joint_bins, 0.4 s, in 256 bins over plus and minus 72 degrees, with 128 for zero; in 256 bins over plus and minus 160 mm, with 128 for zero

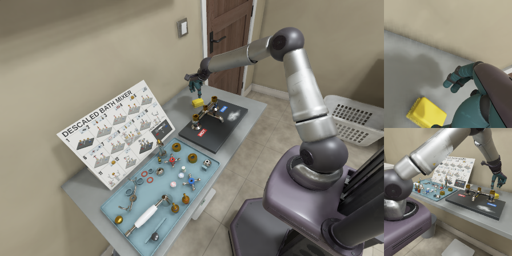R joints 35 51 32 72 -49 31 35, 714 -186 908, 0 0 -100, 94 -35 0, 61, tips 15 9 125, 24 85 126, 6 85 125, -10 41 66, -21 39 60. Torso joints 632. Base. Camera 121 470 1504, 50 -50 -71, -76 -65 -9

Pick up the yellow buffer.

121 133 117 130 119 121 148 161 128 128 128 128 128 128 128 128 128 128 128 128 128 128 128 128 128 128 128
